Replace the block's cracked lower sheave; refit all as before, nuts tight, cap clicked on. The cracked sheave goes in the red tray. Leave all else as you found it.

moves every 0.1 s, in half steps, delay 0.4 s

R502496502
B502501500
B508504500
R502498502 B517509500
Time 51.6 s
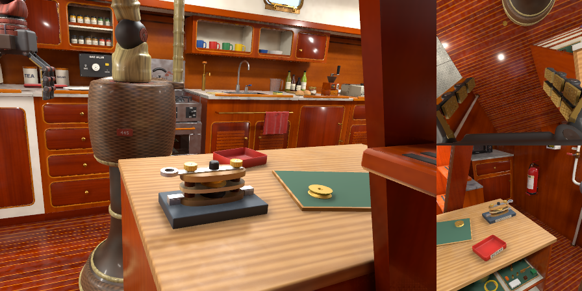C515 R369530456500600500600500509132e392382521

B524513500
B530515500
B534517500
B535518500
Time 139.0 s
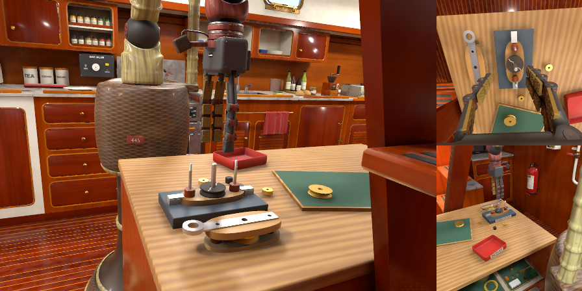C515 R506535391500600499461501592070e466409471

R497556504
R497546504498500500475
R498524502
hold
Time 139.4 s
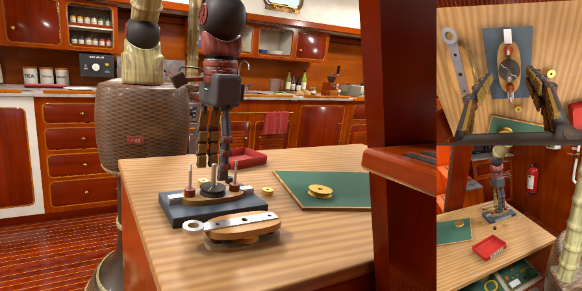C515 R505551393500600500461500592070e467415468

hold
hold
hold
hold
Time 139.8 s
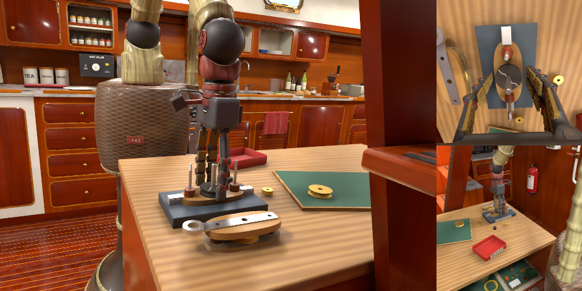C515 R505559394500600500461500592070e469421465

hold
hold
hold
hold
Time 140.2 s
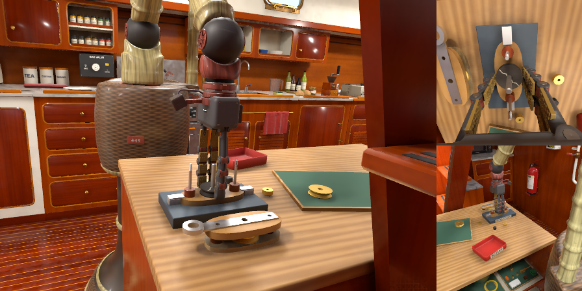C515 R505559394500600500461500592052e469420465

hold
R496476503
R496456503
R496440503
R497440504
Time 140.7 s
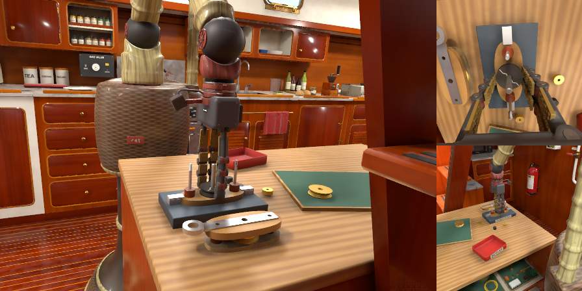C515 R505559394500600500461500592052e469420465

R496440503
R497438504
R497432508502504500500
R500428518502510500500
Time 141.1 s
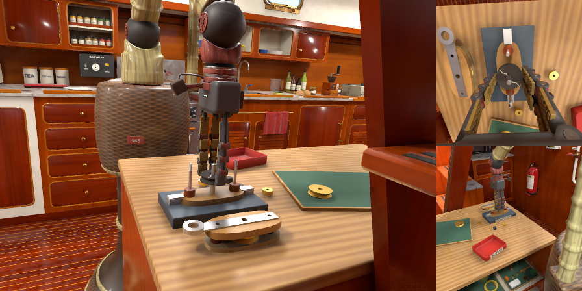C515 R505551394500600499461501592052e468416468

R509434535500518500500
R516452560500528500500
R524480588500532500500
R526502603500534500500
